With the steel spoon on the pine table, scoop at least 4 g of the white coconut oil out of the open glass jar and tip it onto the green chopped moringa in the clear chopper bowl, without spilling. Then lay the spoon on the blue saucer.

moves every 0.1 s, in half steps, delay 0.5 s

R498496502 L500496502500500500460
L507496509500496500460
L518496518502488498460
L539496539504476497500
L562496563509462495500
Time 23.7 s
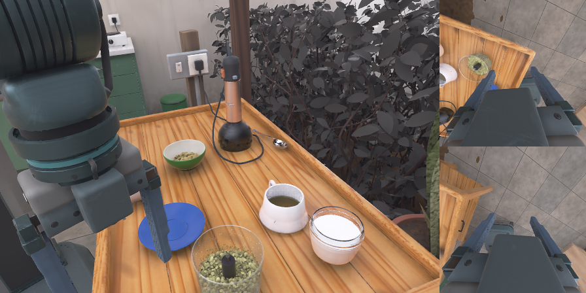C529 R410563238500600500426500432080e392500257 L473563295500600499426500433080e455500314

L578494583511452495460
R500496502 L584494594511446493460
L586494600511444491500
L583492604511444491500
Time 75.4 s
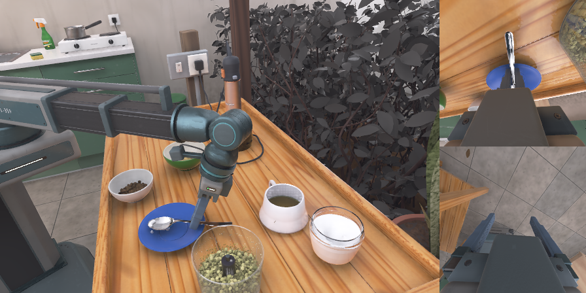C529 R410618239500600500426500432080e392555256 L479613365462592501496499400007e479555375

hold
hold
hold
hold
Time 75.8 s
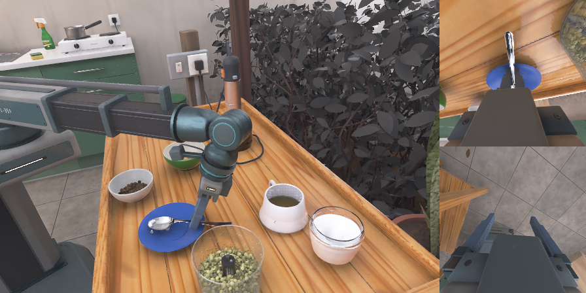C529 R410618239500600500426500432080e392555256 L478613365462592501496499400013e479555375

hold
hold
hold
hold
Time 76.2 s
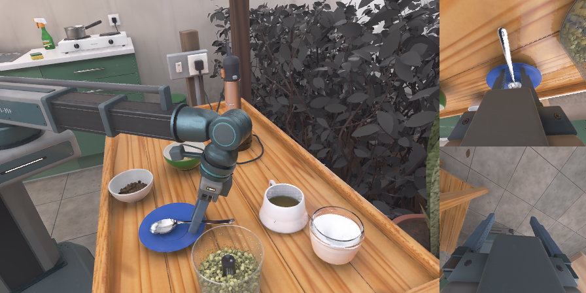C529 R410618239500600500426500432080e392555256 L478613365462592501496499400030e479555375

hold
hold
L500496500
hold
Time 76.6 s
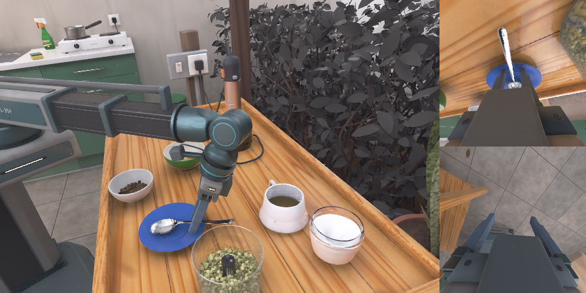C529 R410618239500600500426500432080e392555256 L478613365462592501496499400030e479555375

hold
hold
hold
hold
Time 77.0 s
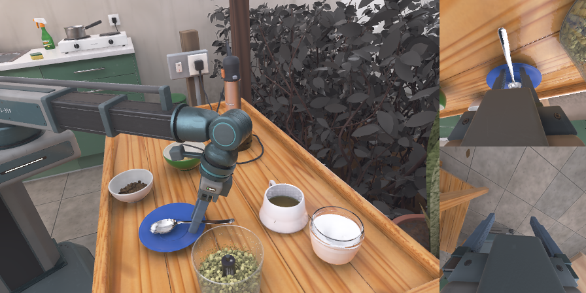C529 R410618239500600500426500432080e392555256 L478613365462592501496499400030e479555375

hold
R498496500
R498486500e500490500 L500486502e502490500
R498472502e500474500 L500472502e502474500
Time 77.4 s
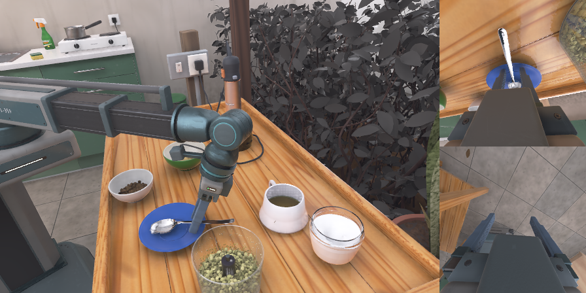C529 R410618239500600500426500432080e392555256 L479613365462592501496499400030e479555375

R498454502e500464500 L498454502e504464499
R498444502e500456500 L498444500e506456497
R500438500e500454498 L498438500e510454497
R500438500e502456498 L498440502e508456499
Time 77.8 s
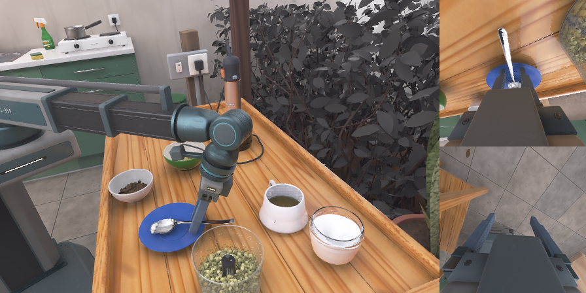C529 R410618238500600500426500432080e392554256 L479613365462592501496499400030e479554375

R498438500e500456500 L498442502e504456499
R498440502e500456500 L498444500e502456498
R498444502e500456500 L498448500e500456498
R500456502e500460500 L500460500e494460499
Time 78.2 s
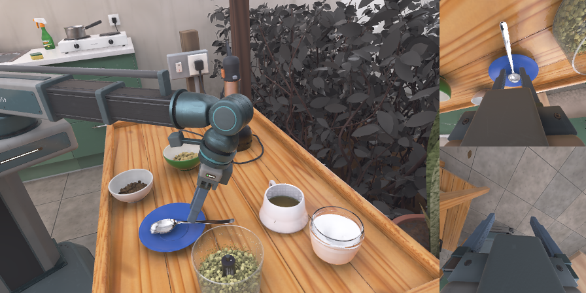C529 R410608238500600500426500432080e392545256 L479603365460592501496499400030e480545375

L500478502
hold
R498500500
hold
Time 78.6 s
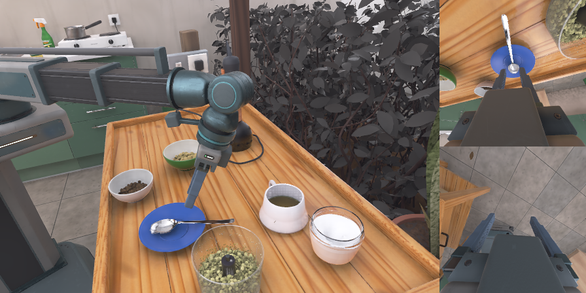C529 R410598239500600500426500432080e392535257 L479593365461592501496499400030e480535375

hold
L498496500
hold
hold
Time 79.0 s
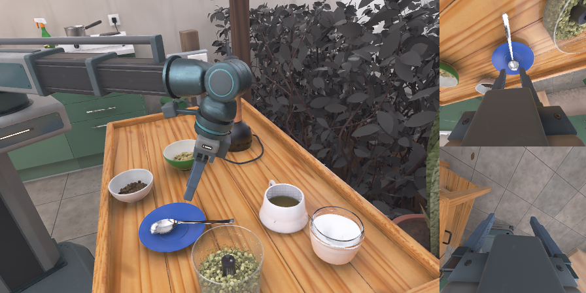C529 R410596239500600500426500432080e392533257 L479591365462592501496499400030e479533375

hold
hold
hold
hold
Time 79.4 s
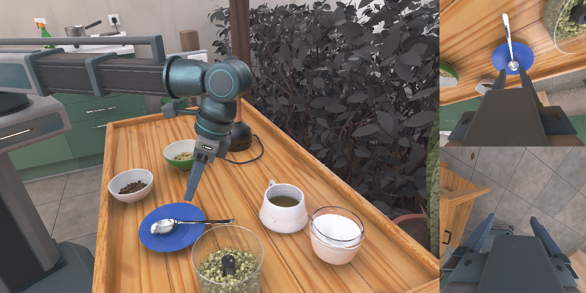C529 R410596239500600500426500432080e392533257 L479591365462592501496499400030e479533375

hold
hold
hold
hold
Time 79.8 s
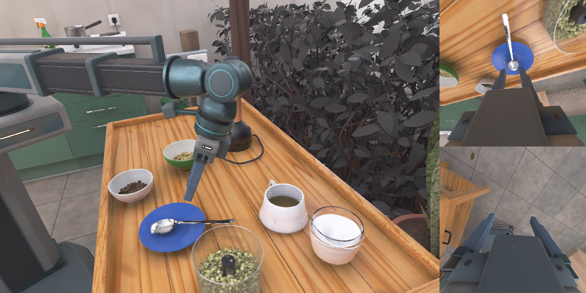C529 R410596238500600500426500432080e392533257 L479591365462592501496499400030e479533375

hold
hold
hold
hold
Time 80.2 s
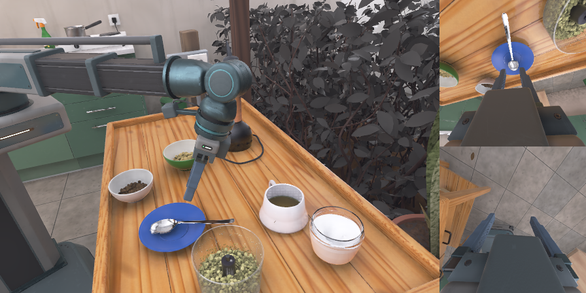C529 R410596239500600500426500432080e392533257 L479591365462592501496499400030e479533375

hold
hold
hold
hold
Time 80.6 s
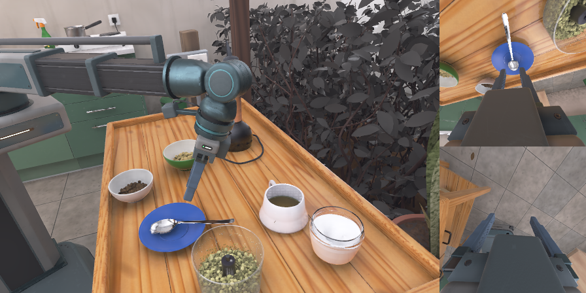C529 R410596239500600500426500432080e392533257 L479591365462592501496499400030e479533375

hold
hold
hold
hold
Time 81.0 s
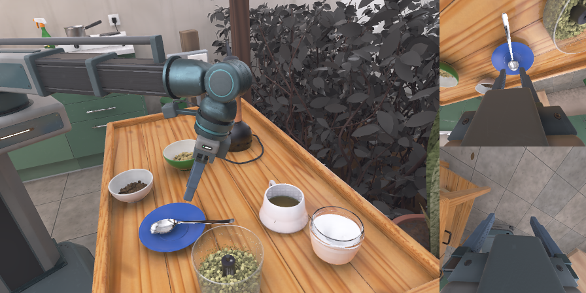C529 R410596239500600500426500432080e392533257 L479591365462592501496499400030e479533375

hold
hold
hold
hold
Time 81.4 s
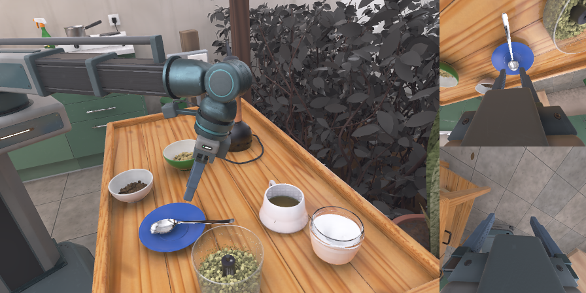C529 R410596239500600500426500432080e392533257 L479591365462592501496499400030e479533375

hold
hold
hold
hold
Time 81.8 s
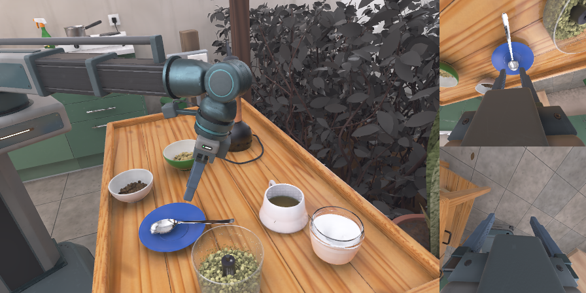C529 R410596239500600500426500432080e392533257 L479591365462592501496499400030e479533375

hold
hold
hold
hold
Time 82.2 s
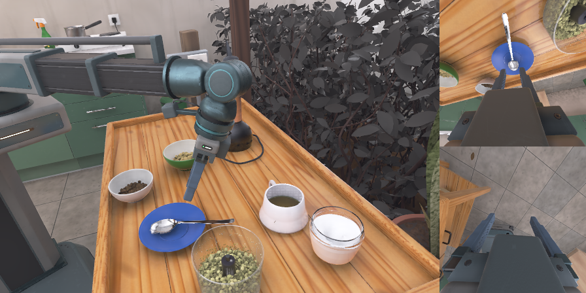C529 R410596239500600500426500432080e392533257 L479591365462592501496499400030e479533375

hold
hold
hold
hold
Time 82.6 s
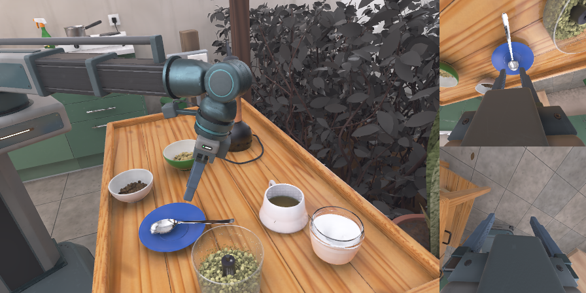C529 R410596239500600500426500432080e392533257 L479591365462592501496499400030e479533375

hold
hold
hold
hold
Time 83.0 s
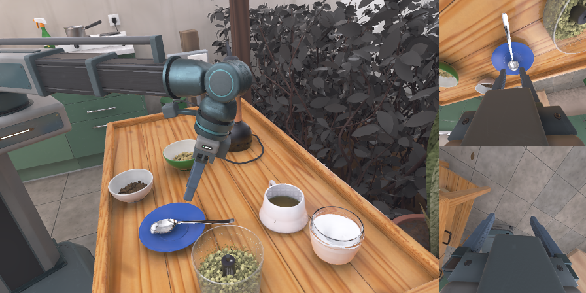C529 R410596239500600500426500432080e392533257 L479591365462592501496499400030e479533375

hold
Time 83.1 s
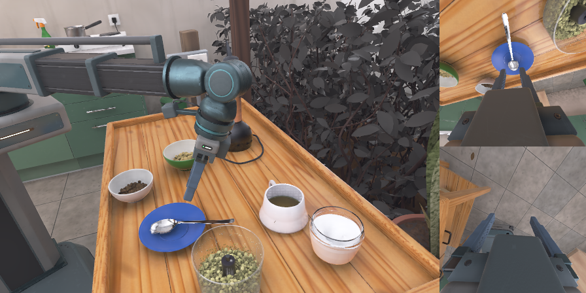C529 R410596239500600500426500432080e392533257 L479591365462592501496499400030e479533375

hold
hold
hold
hold
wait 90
done
